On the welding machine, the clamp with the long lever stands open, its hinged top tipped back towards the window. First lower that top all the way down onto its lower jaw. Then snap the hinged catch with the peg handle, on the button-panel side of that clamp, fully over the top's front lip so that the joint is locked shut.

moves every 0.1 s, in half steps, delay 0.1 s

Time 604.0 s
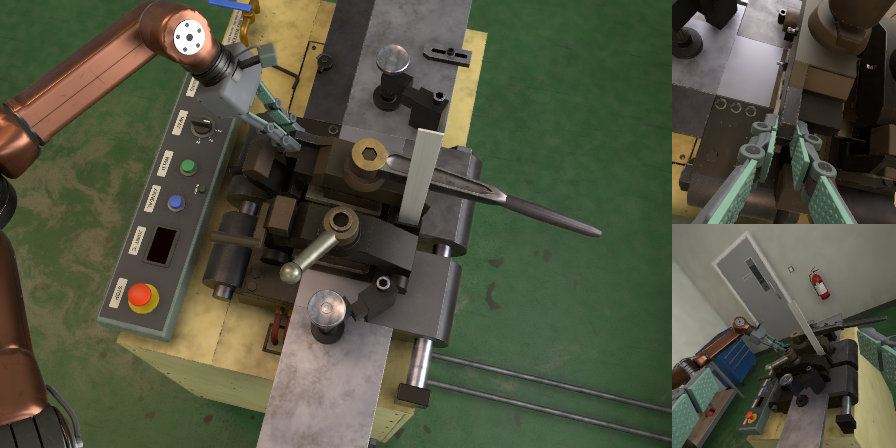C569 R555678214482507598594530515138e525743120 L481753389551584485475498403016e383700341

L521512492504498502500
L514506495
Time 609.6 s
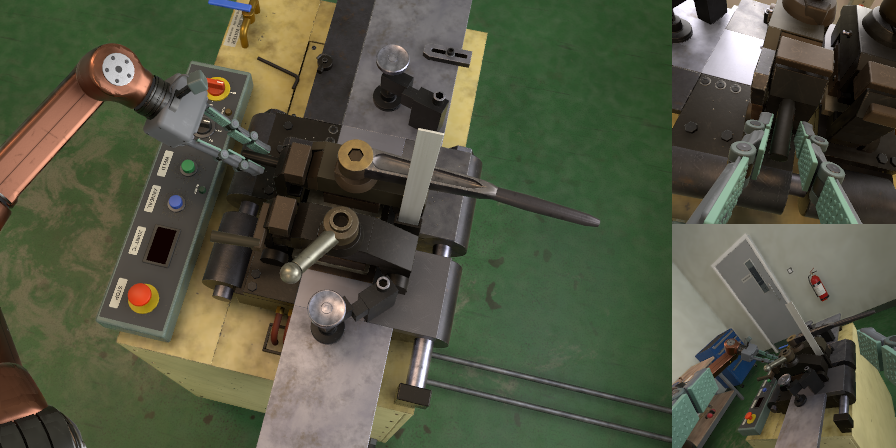C569 R557678212483507598594530515138e524743119 L465760384573566482476500403036e368720324

L445446513497498492500
L445418511499500492500
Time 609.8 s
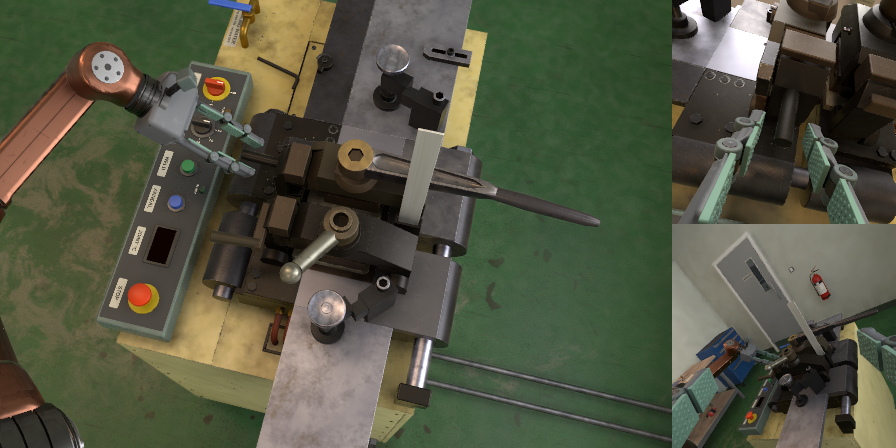C569 R556678214482507598594530515138e525743120 L460758385574565482477500403053e365718322

L449402511499500492500e478470498
L455400512497502492500
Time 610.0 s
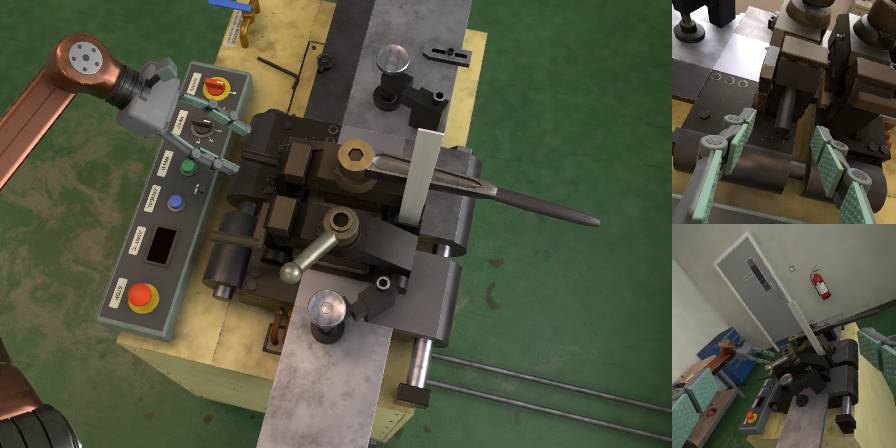C569 R557678213482507598594530515138e525743120 L455750386576563482477500403070e363715322

L469410509497502492500
L478426506
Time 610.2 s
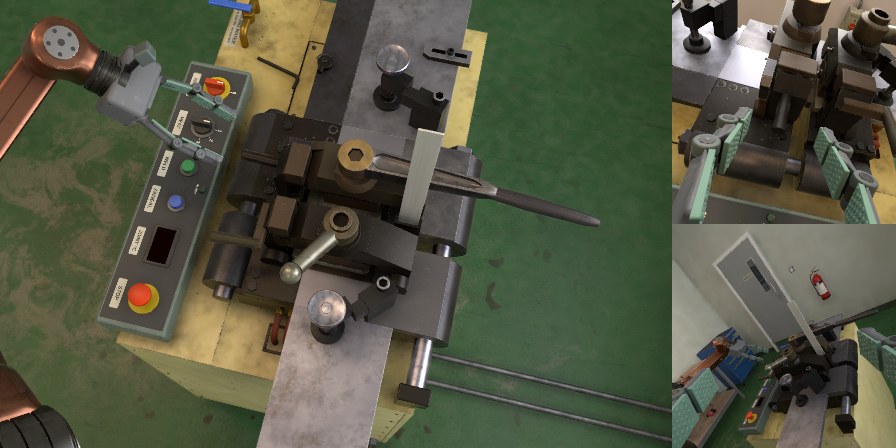C569 R556678213482507598594530515138e525743120 L452743387577561482477500403070e362714322

L488454501500500496500
L494478501
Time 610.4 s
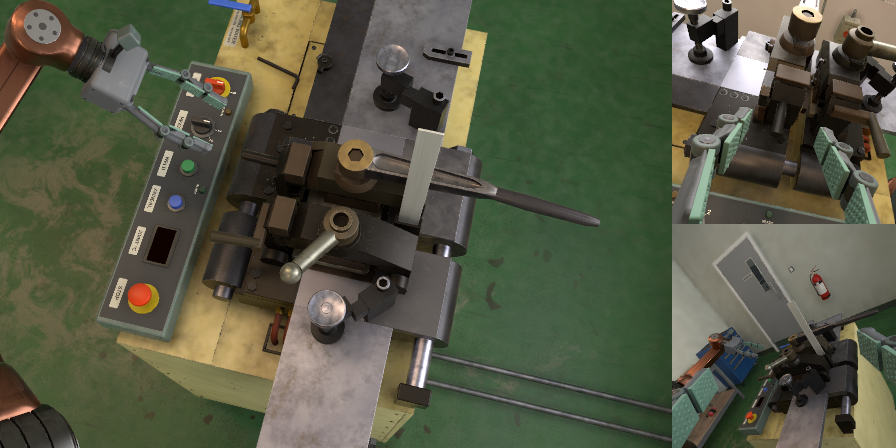C569 R556678213482507598594530515138e525743120 L449736388578559481476500403070e361711323

hold
hold
